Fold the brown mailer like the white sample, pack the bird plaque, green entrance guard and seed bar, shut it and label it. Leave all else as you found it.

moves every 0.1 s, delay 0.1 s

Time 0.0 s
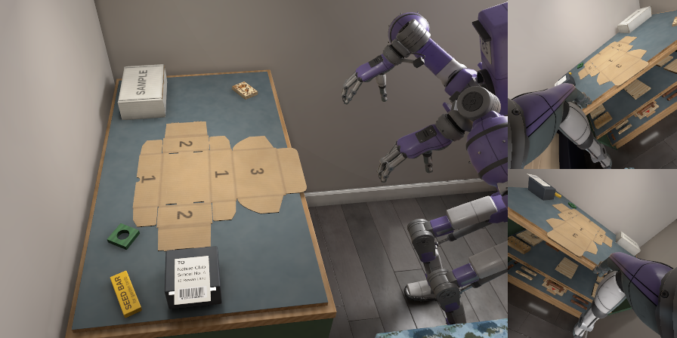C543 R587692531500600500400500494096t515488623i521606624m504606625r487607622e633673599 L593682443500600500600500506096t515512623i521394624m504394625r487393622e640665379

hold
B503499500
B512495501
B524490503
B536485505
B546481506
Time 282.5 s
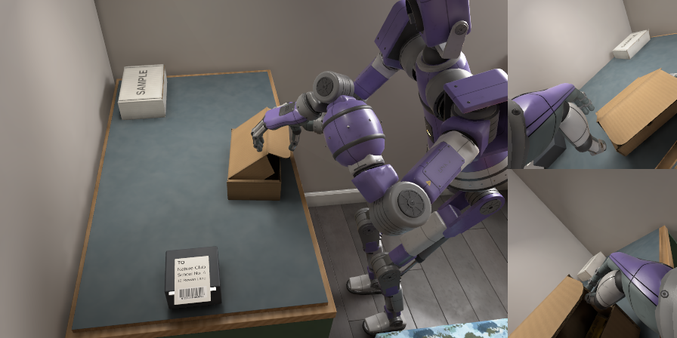C543 R514700515407515467465488593000t515537624i522553624m504552625r488550621e588721574 L516678466496600502599504485062t515492624i521414625m504414625r488415622e571665400

L494508541498493487500e474475536
L494514525499496493500e487486521
L493518513e495499509
L494515506500500500500e498505504
L497511503500500500500
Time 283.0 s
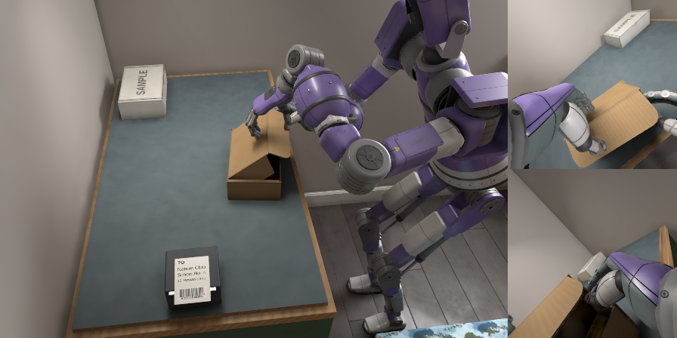C543 R514700515407515467465488593000t515537624i522552624m504551625r488550621e588721574 L514683485516599499599484496062t515492624i521414625m504414625r488415622e558656418

L499505501
hold
L500500500
hold
Rt501507498i499494498m500499500
Rt500502500i500499500m500499500
Rt500499500i500501500m500501500r500501500
Rt500499500i500501500m500502500r500502500
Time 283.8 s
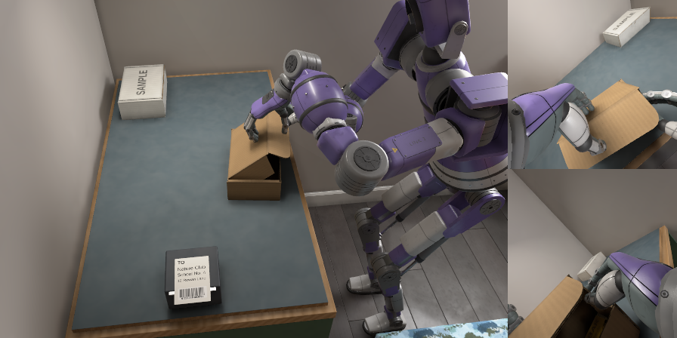C543 R514700515407515467465488593002t515536625i522553625m504552626r488550621e588721574 L513686486516599499599484496062t515492624i521414625m504414625r488415622e558658418

Rt500498500i500502500m500503500r500503500
Rt500498500i500502500m500503500r500503500
Rt500494500i500507500m500509500r500509500
Rt500489500i500513500m500514500r500517500
Rt500491500m500512500
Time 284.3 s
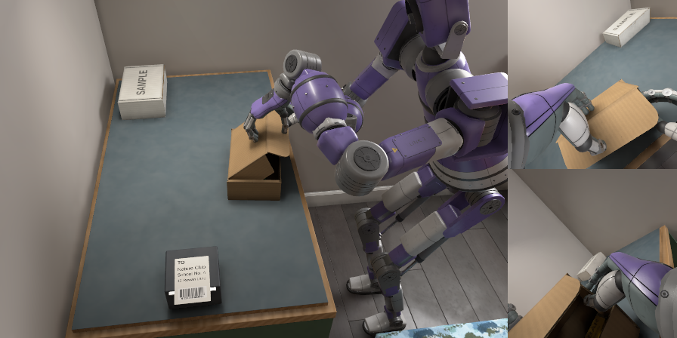C543 R514701515407516466464488593013t515531625i522559625m504559625r488558621e588721574 L513686486516599499599484496062t515492624i521414625m504414625r488415622e558658418

Rt500495500
hold
Ri499501501
Lm499501500
R502500500
R506500500
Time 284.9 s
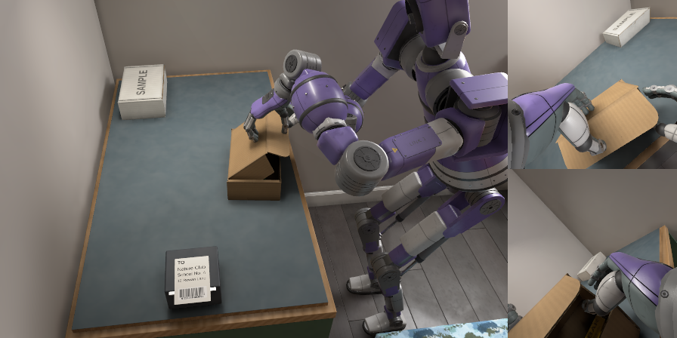C543 R514700515407515466464488593030t515524625i521569626m504569626r488570621e588721574 L513686486516599499599484496062t515492624i521414625m504414625r488415622e558658418

R514499501e513505499 Lm500501500
R520498505e521507501
R520495514500499499500 L500500500
R508496523501497496500
R480503526504490490500
